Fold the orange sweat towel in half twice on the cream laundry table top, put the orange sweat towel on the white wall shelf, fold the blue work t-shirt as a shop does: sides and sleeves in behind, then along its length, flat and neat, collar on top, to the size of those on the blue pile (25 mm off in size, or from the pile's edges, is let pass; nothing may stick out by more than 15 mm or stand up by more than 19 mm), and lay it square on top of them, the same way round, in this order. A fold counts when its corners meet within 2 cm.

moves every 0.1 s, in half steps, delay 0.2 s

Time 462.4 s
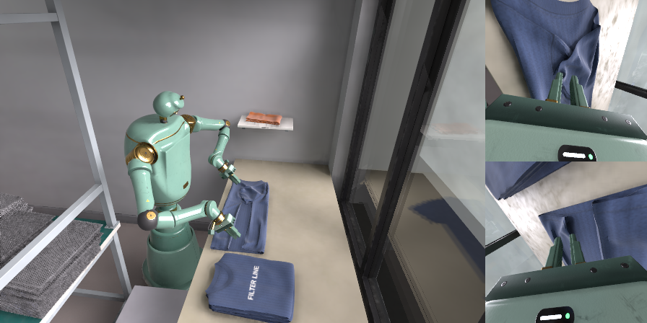C528 R496757528562578494425562524015e405699490 L497755653567574491565436459018e470680722

R492470525515504522500 L526480514509502509500
R494474525513504520500 L528484514507502507500
R497482521511504517500 L528490510505502505500
R500488512508502511503 L521494507505502503500
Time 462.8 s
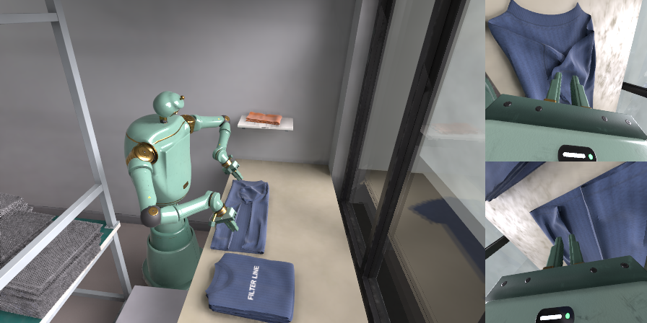C528 R494750533548588502417545533012e410695490 L502751656561579494568444453019e469674724

R499492506 L510496503
R498496502500500502496
L500498500
hold
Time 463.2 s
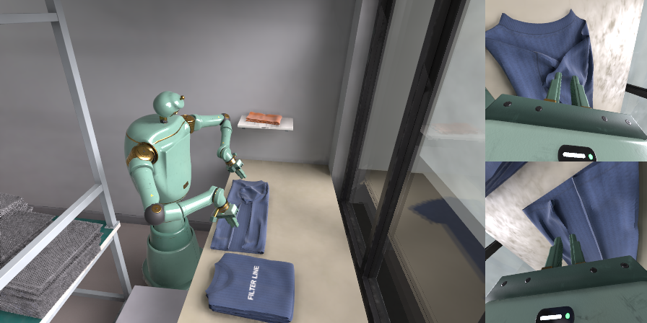C528 R494748535542591505414538535011e412694490 L505750657559580496569447450019e469673725

hold
R500500500
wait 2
R502500514502502500500 L505500503502500502500
R502502530506504499503 L511502504503502506500
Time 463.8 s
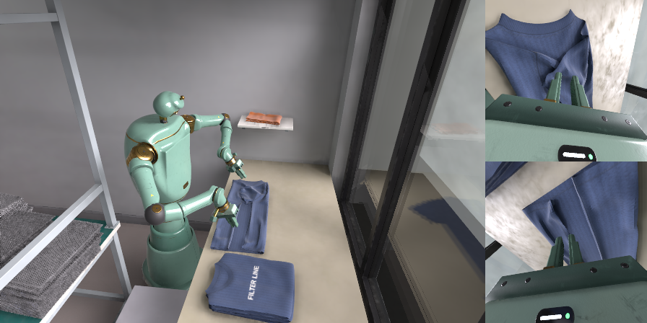C528 R494748535542591505414537535011e412694490 L505750657559580496569447451019e469673725

R505504550508508501500 L517504506505504507500
R508504566510510501495 L522504509507504507500
R510504579512512500500 L528506510510504511500
R511506589516514502500 L530506510510506513500
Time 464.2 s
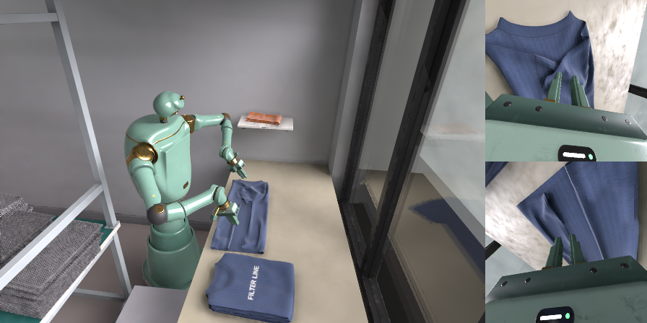C528 R495749543542591507416535541012e417697494 L508750658556583497570451447019e470672724

R512506593516516502500 L532506512510506511500
R512506593516516502500 L532506513510506511500
R510504596516514500500 L532506512510506513500e518482483
R512506593516514500503 L532506512510506513500e519486479
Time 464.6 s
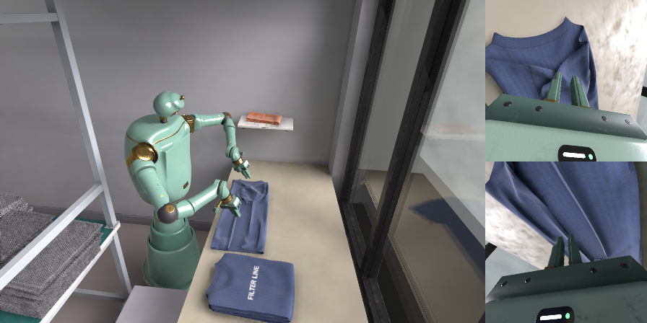C528 R497750563542590513421529554009e425702505 L515752661549587502571461441019e473670722

R512506593516514500503 L532504512512506510500
R512504593516514502495 L532506512512506510500
R512504593516514502500 L532506513510506513500
R512504593516514500500 L532506512510506513500
